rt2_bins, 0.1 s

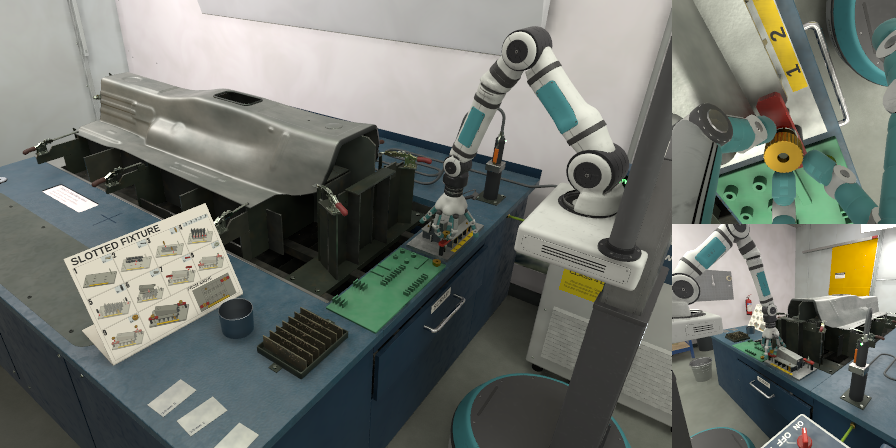R 470 -54 93, 3 -1 -100, -22 98 -1, 30, tips 0 -23 146, 90 -29 144, 13 18 146, -14 19 146, -97 -32 142. Base. Camera -166 1357 996, 54 -68 -50, -78 -62 0

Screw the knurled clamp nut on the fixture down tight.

0 128 128 128 128 128 128 201 128 128 128 135 125 124 128 128 128 128 128 128 125 127 125 128 128 128
